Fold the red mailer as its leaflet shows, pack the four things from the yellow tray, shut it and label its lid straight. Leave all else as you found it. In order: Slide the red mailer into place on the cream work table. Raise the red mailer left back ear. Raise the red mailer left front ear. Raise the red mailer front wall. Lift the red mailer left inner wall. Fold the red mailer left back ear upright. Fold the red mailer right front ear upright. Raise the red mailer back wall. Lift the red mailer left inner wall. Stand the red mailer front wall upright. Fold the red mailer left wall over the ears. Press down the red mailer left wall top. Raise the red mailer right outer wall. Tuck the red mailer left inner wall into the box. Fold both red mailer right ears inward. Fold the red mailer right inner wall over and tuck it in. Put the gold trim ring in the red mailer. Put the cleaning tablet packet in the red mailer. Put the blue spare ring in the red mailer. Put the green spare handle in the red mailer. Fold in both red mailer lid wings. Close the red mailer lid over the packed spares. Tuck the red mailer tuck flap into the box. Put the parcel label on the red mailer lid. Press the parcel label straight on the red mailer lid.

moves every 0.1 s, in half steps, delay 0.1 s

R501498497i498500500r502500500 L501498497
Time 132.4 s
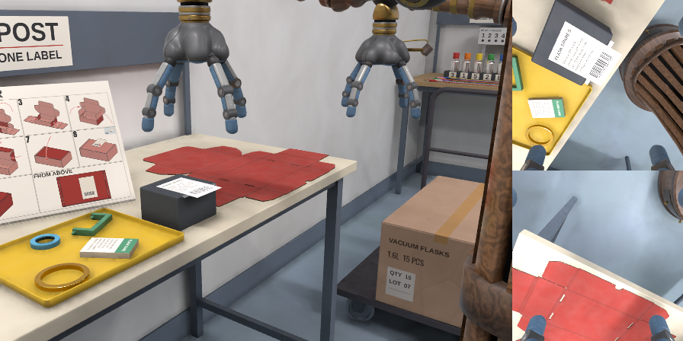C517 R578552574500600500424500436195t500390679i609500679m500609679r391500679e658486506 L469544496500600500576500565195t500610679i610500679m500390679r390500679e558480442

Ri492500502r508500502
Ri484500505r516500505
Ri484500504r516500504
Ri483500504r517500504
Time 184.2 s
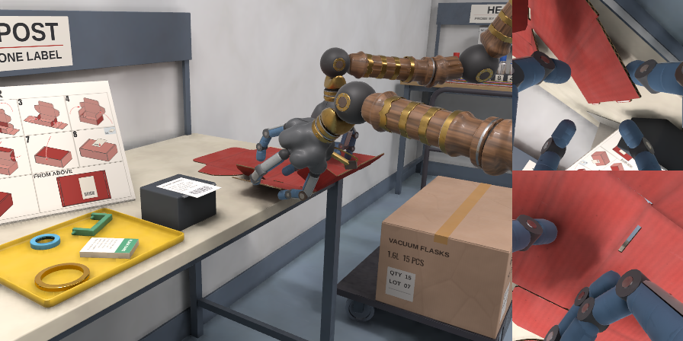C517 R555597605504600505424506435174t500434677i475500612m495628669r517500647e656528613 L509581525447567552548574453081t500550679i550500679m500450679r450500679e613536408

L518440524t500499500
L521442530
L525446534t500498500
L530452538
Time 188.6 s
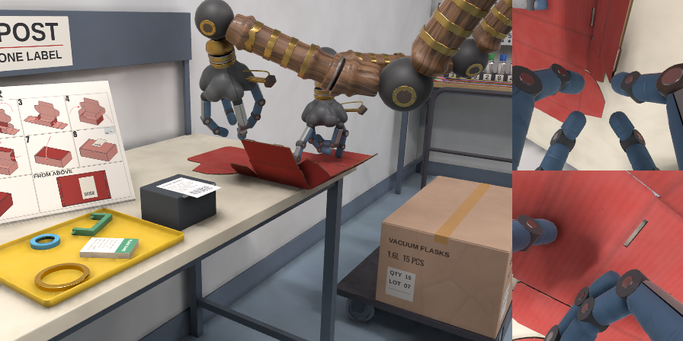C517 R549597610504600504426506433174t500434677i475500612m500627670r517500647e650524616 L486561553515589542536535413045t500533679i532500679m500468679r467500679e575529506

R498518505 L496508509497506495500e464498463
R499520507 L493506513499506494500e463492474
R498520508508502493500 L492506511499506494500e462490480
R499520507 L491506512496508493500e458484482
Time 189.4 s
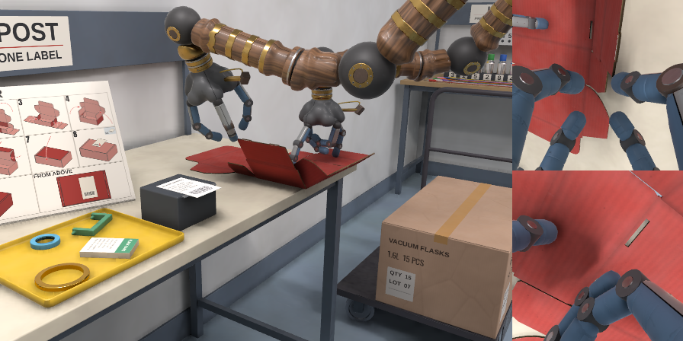C517 R547597612504600505426506433174t500434677i475500612m501628669r517500647e649523616 L481565560536588530525523406045t500533679i532500679m500468679r467500679e552521496

R500518504m496490506 L480514529492516486500
R502518504t500501500m493488507 L490520528494512489500
Rm490489506 L500528525497508495500
L504536528496506497500
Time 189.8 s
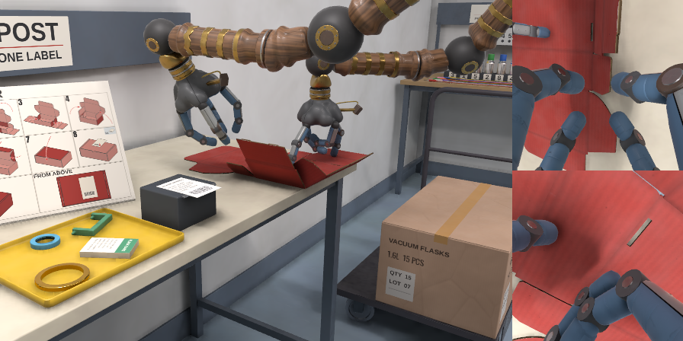C517 R546597613504600505426506433174t500435676i475500612m503629669r517500647e648522617 L478569565548585522516516403045t500533679i532500679m500468679r467500679e538505502

R502518504 L503534526496506497500
R502518504 L504520516499504498500
hold
L502500499
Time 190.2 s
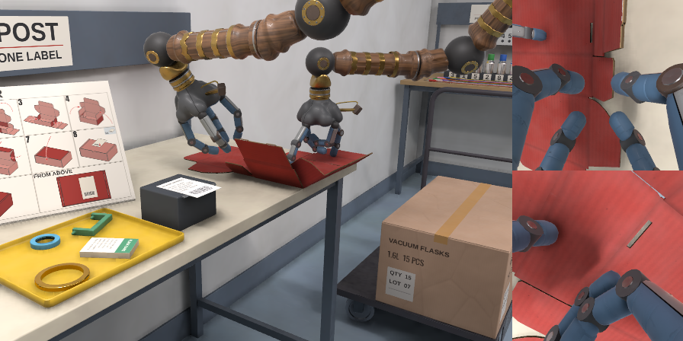C517 R546597613504600505426506433174t500435676i475500612m500629668r517500647e648522617 L478575569551584518512514402045t500533679i532500679m500468679r467500679e532494507

hold
hold
L500520496513496502500t500497500i497500500m500503500r502500500
L499540489524492503500t500495500i495500500m500505500r505500500
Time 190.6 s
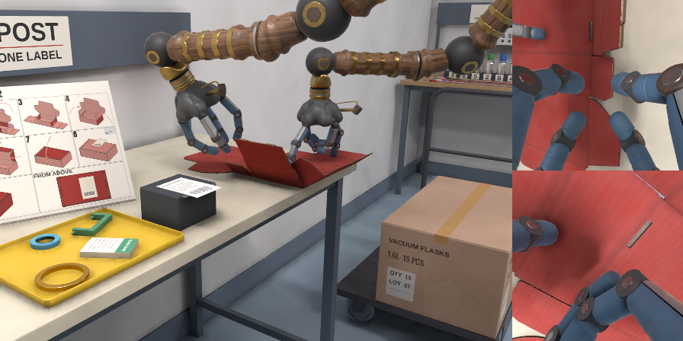C517 R546597613504600505426506433174t500435676i475500612m499629668r517500647e648522617 L478575570550584520513515402045t500533679i532500679m500468679r467500679e532495507

L503550489526492502500m500504500
L506546499522494502500t500494497i490500496m500510496r509500496
L512540509514496501500t500499500i499500500m500501500r501500500
L517532518509498500500
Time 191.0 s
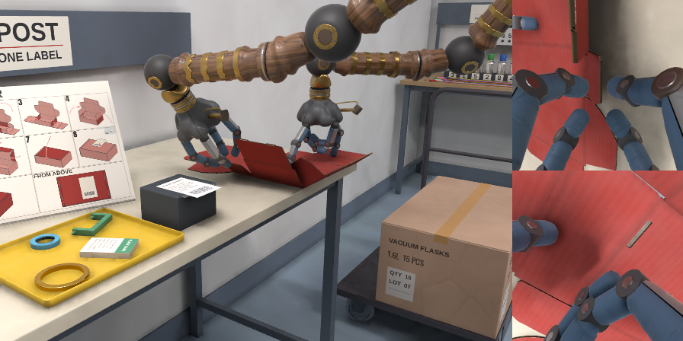C517 R546597613504600505426506433174t500435676i475500612m499629668r517500647e648522617 L478585569548580536517532407031t500526678i525500678m500475677r474500677e536504501

L518526520
L517520518502498499500r499500501
L512510509
L505502502
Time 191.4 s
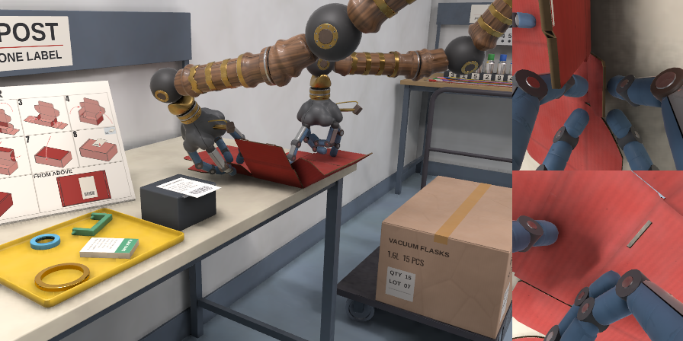C517 R546597613504600505426506433174t500435676i475500612m499629668r517500647e648522617 L482591573549578539518534408035t500528679i527500679m500473679r472500679e537504502

hold
hold
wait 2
L504498500
hold
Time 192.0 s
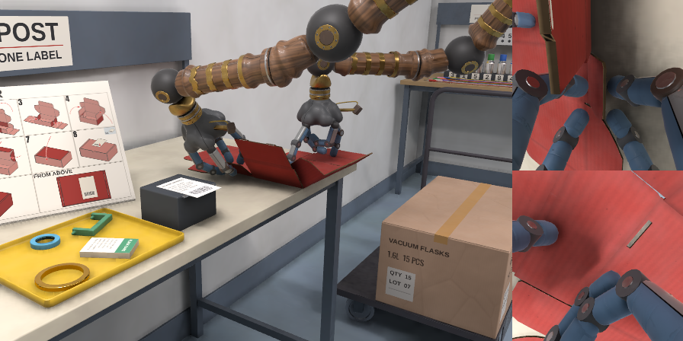C517 R546597613504600505426506433174t500435676i475500612m499629668r517500647e648522617 L481591573548578539519535408035t500528679i527500679m500473679r472500679e537504502

hold
hold
L504500498502502499500t500495500i495500500m500505500r505500500
L506502499
L508496502494502501500t500495500i494500500m500506500r506500500
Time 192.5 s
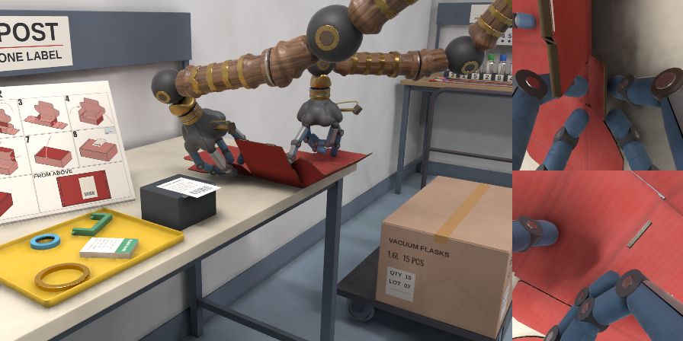C517 R546597613504600505426506433174t500435676i475500612m499629668r517500647e648522617 L482591573549578539518535408034t500527679i527500679m500473679r473500679e537504502

L510490506487502505500t500495500i494500500m500506500r506500500
L510486510484502509500t500495500i494500500m500506500r506500500
L512488509482502510500t500494500i494500500m500506500r506500500
L511488512481502511500t500494499i494500499m500506499r506500499
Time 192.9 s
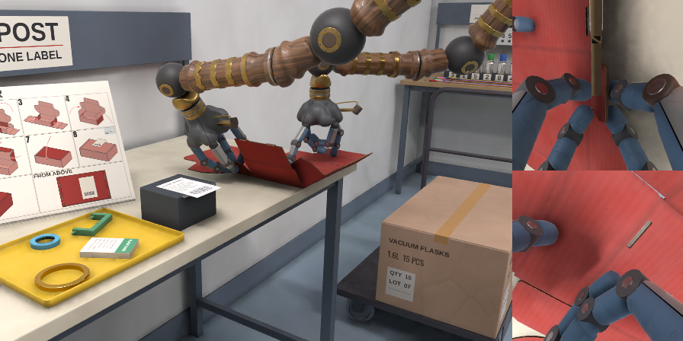C517 R546597613504600505426506433174t500435676i475500612m499629668r517500647e648522617 L483590574547582532516528405020t500520679i520500680m500480679r480500679e540506503

L510490515478502510500t500498499i493500499m500506499r506500499
L510490515478502510500t500501499i494500499m500506499r506500499
L513488516479502511500i494500500m500503500r501500500
L517490514479502516500t500496499i497500498m500503498r504499498
